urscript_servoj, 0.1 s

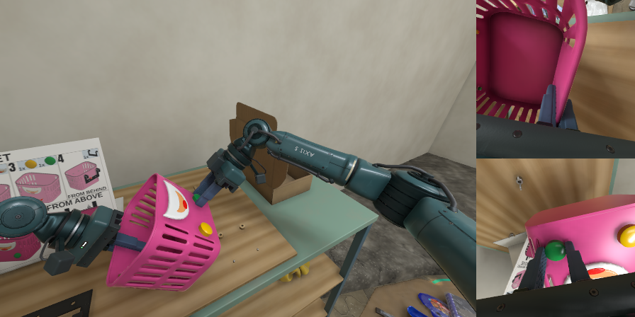R joints 80 24 -72 80 -68 71 -49, 503 32 191, -13 70 -70, -98 -18 0, 28. L joints 64 68 -70 115 109 -54 -133, 425 165 123, 13 -70 -71, -15 69 -71, 2. Torso joints 380. Base. Camera 120 -12 505, 87 -12 -48, -13 -99 0
servoj([1.3996, 0.4204, -1.2640, 1.3949, -1.1866, 1.2311, -0.8615]) # right
rq_move(189) # right
servoj([1.1241, 1.1888, -1.2297, 2.0087, 1.9032, -0.9427, -2.3167]) # left
rq_move(249) # left
set_torso([0.380])
set_base([0.000, 0.000, 0.0000])

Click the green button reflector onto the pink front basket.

servoj([1.3999, 0.4165, -1.2604, 1.3819, -1.1753, 1.2453, -0.8727]) # right
rq_move(152) # right
servoj([1.1202, 1.1943, -1.2282, 2.0118, 1.9022, -0.9355, -2.3247]) # left
rq_move(254) # left
set_base([0.000, 0.000, -0.0002])
